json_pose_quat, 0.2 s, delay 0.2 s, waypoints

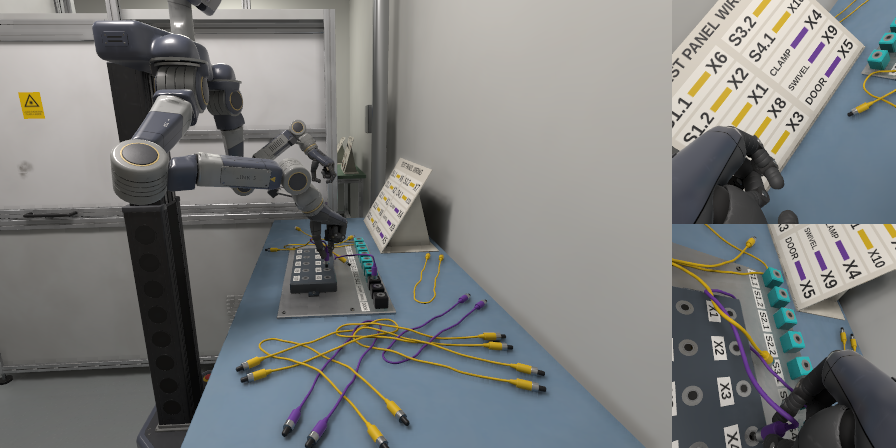R 416 -255 84, 4 -7 -100, 67 74 -3, 2, tips 16 34 124, 16 56 126, 7 46 63, -10 43 56, -22 42 51. L 421 291 175, 0 0 -100, -91 42 0, 10, tips 17 -29 107, 17 -65 108, 7 -43 74, -10 -40 66, -21 -39 59. Base. Camera 395 -1159 405, 5 96 -26, 100 -5 -1
{"right": {"position": [0.416, -0.255, 0.084], "rotation": [0.033, 0.358, 0.933, -0.027], "gripper": 0.002, "thumb": [0.016, 0.034, 0.124], "index": [0.016, 0.056, 0.126], "middle": [0.007, 0.046, 0.063], "ring": [-0.010, 0.043, 0.056], "little": [-0.022, 0.042, 0.051]}, "left": {"position": [0.421, 0.291, 0.175], "rotation": [0.001, 0.537, -0.844, -0.001], "gripper": 0.010, "thumb": [0.017, -0.029, 0.107], "index": [0.017, -0.065, 0.108], "middle": [0.007, -0.043, 0.074], "ring": [-0.010, -0.040, 0.066], "little": [-0.021, -0.039, 0.059]}, "base": [0.000, 0.000, 0.000]}

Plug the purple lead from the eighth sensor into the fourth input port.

{"right": {"gripper": 0.001, "thumb": [0.019, 0.058, 0.114], "index": [0.021, 0.031, 0.114], "middle": [0.007, 0.045, 0.063], "ring": [-0.010, 0.041, 0.057]}, "left": {"thumb": [0.017, -0.028, 0.107], "ring": [-0.010, -0.040, 0.067], "little": [-0.022, -0.040, 0.058]}, "base": [0.001, 0.001, 0.000]}
